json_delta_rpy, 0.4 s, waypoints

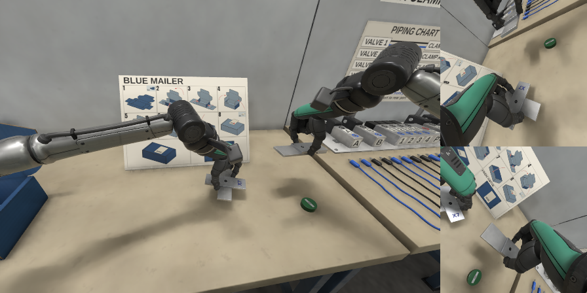R 556 -294 160, 5 -16 -99, 97 26 1, 23, tips 16 18 124, 15 67 125, 7 45 62, -10 43 56, -22 42 51. L 557 -102 58, 0 0 -100, -58 82 0, 31, tips 15 -15 124, 15 -77 125, 6 -45 63, -10 -43 56, -22 -41 51. Base. Camera 224 -16 379, 83 -16 -53, -16 -99 5

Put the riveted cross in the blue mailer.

{"right": {"position": {"x": 0.4, "y": 17.4, "z": -1.7}, "rotation": {"roll": 0.8, "pitch": 0.5, "yaw": -0.7}, "grip": 0.08, "thumb": {"thumb_x": 1.7, "thumb_y": 22.0, "thumb_z": -5.0}, "index": {"index_x": 3.9, "index_y": -21.5, "index_z": -7.0}, "middle": {"middle_x": 0.0, "middle_y": 0.0, "middle_z": -0.1}, "ring": {"ring_x": -0.1, "ring_y": -0.6, "ring_z": 0.2}, "little": {"little_x": 0.3, "little_y": 0.0, "little_z": 0.5}}, "left": {"position": {"x": -7.4, "y": 61.0, "z": 53.9}, "rotation": {"roll": 0.1, "pitch": 0.1, "yaw": 1.5}, "grip": 0.15, "thumb": {"thumb_x": 2.1, "thumb_y": -22.8, "thumb_z": -4.0}, "index": {"index_x": 2.1, "index_y": 22.7, "index_z": -5.0}, "middle": {"middle_x": 0.0, "middle_y": 0.0, "middle_z": -0.1}, "ring": {"ring_x": -0.1, "ring_y": -0.4, "ring_z": -0.6}, "little": {"little_x": 0.4, "little_y": 0.0, "little_z": 0.1}}, "base": {"forward": -0.1, "left": -0.1, "turn_left": 0.0}}
